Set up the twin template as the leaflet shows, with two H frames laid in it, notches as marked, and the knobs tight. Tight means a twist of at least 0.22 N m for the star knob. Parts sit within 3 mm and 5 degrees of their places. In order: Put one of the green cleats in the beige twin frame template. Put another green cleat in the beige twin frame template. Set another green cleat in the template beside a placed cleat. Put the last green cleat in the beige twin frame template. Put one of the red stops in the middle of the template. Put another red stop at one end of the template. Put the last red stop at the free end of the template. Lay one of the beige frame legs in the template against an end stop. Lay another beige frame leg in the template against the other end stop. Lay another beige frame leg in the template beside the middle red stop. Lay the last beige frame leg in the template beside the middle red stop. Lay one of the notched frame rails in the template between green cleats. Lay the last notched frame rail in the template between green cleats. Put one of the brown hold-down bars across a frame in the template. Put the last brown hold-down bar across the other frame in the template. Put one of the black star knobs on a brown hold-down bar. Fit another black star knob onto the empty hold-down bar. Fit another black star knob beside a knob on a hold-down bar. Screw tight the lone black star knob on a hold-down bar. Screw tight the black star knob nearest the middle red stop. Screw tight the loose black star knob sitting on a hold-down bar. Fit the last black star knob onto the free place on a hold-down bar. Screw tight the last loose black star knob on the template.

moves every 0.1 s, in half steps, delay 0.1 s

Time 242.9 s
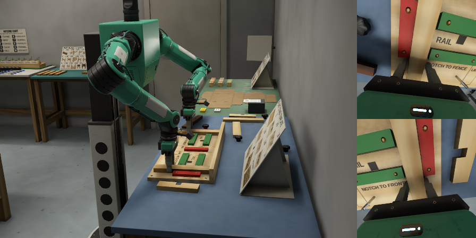C517 R486671620500600500483500401049e440560561 L508672738499600493483493402052e527603831

hold
hold
hold
R498484502 L498494502
R500468500500502500500 L498490502
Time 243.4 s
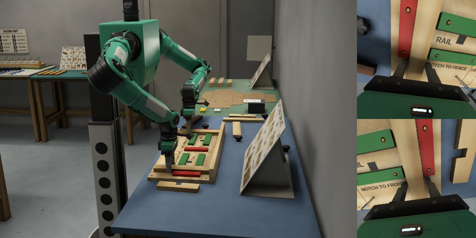C517 R486671619500600500483500401052e440560561 L508672738499600493483493402052e527603831

R505446489500510500500 L501482504
R511430474500520500500 L508478511
R524424444500540500500 L526474529
R538430414500560500500 L549476550500500498506e499448549
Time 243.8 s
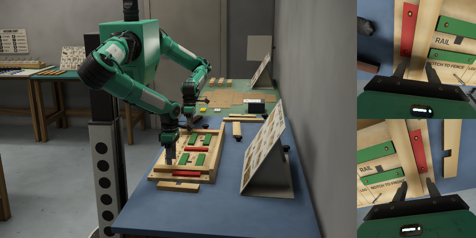C517 R488659615500600500473500404052e432556560 L509668739499600493483493402052e528601832

R548456394500572500500 L572484569502500500500
R553480388500578500500 L588490583
R551494392500574500500 L595496590504500499500
R542496407500564500500 L596498592
